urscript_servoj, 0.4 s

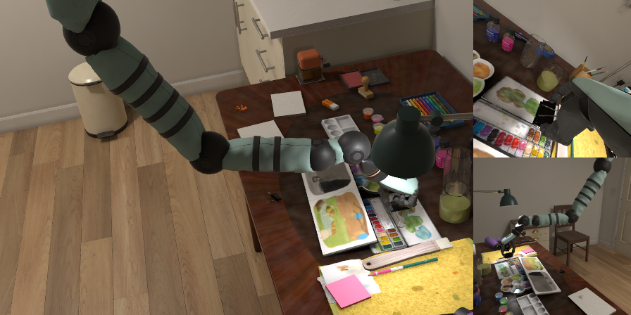R joints 16 25 69 -10 -57 2, 617 -124 84, 0 1 -100, 99 -12 0, 13, tips 18 24 123, 23 71 126, 5 35 82, -10 33 72, -28 40 50. Torso joints 336. Base. Camera 140 -1252 1130, 7 81 -58, 98 -18 -13
servoj([0.2732, 0.4369, 1.2011, -0.1757, -0.9927, 0.0309])
rq_move(220)
set_thumb([0.018, 0.024, 0.123])
set_index([0.023, 0.071, 0.126])
set_middle([0.005, 0.035, 0.082])
set_ring([-0.010, 0.033, 0.072])
set_little([-0.028, 0.040, 0.050])
set_torso([0.336])
set_base([0.000, 0.000, 0.0000])

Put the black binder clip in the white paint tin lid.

servoj([0.1908, 0.5470, 0.9433, -0.0380, -0.8358, -0.0381])
rq_move(254)
set_thumb([0.021, 0.054, 0.113])
set_index([0.020, 0.036, 0.110])
set_middle([0.005, 0.036, 0.086])
set_ring([-0.011, 0.033, 0.074])
set_little([-0.028, 0.041, 0.050])
set_base([0.000, 0.000, -0.0002])
